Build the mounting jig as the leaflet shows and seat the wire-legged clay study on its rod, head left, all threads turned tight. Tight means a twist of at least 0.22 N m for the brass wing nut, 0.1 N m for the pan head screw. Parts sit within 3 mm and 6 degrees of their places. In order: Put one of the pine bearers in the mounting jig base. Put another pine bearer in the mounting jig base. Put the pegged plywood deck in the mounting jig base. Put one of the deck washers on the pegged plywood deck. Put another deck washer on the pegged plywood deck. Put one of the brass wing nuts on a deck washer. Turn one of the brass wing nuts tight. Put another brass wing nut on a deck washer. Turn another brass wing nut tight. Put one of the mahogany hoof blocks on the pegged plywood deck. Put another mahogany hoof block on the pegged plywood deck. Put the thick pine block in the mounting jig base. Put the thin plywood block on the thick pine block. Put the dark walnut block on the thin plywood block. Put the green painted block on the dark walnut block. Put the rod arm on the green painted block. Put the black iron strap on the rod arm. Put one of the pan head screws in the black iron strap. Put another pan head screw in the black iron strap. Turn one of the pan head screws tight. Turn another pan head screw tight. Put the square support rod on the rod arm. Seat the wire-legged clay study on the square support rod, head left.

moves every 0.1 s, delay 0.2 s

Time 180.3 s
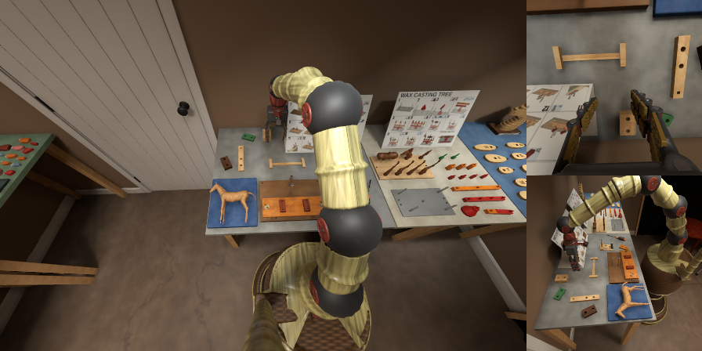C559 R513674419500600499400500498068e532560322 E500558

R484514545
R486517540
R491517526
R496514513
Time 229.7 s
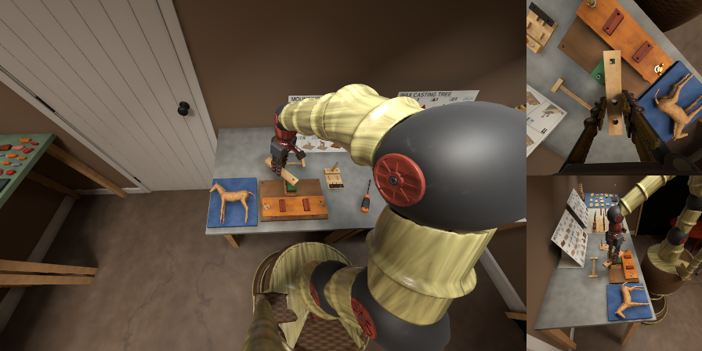C558 R522659351500600500414499449029e541531267 E500558

R529508476499539499500e506496489
R520514483499527499500
R511515492500514499500
R504511497500505500500
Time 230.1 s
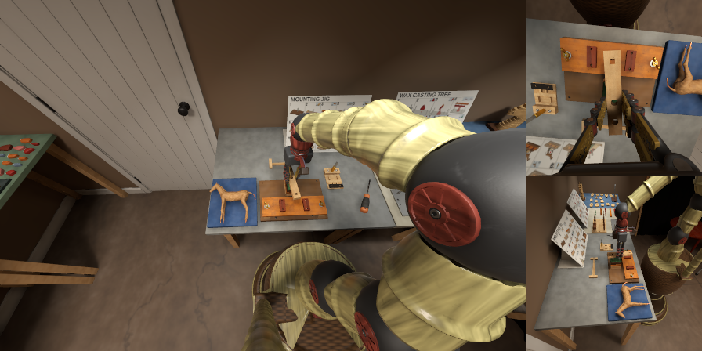C558 R531663344500600499400500492029e544531261 E500558

R502504498500502500500
hold
R501498498
hold
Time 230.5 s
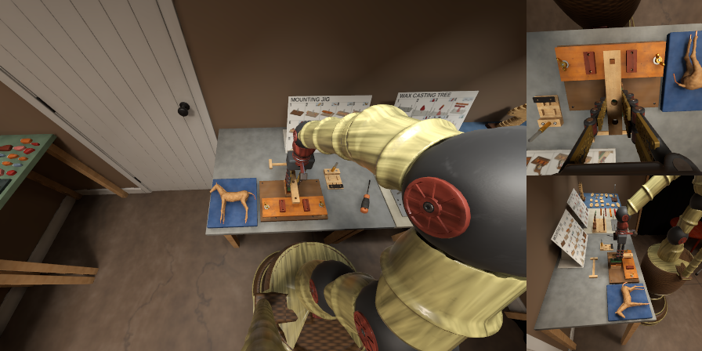C558 R532666342501600499400501497029e544531262 E500558

hold
hold
R501500499500501500500
R501501499
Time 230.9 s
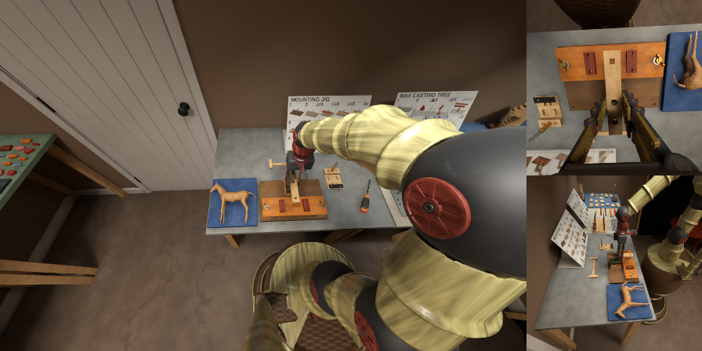C558 R532666343501600499400501497029e544531262 E500558

R501502499
R500502499500499500500
R500502499
R501503499
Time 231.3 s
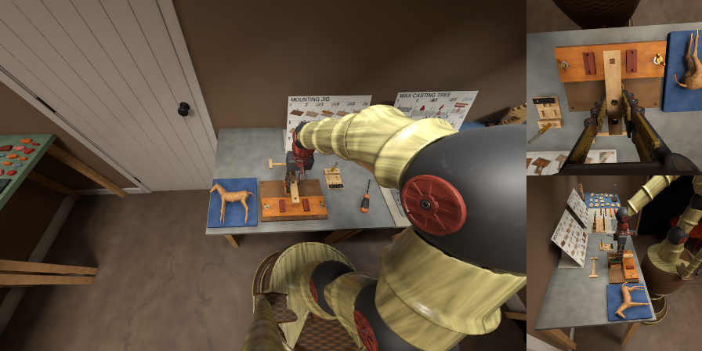C558 R532667343501600499400501498029e544532263 E500558

R501504499
R501504499
R501502499
hold
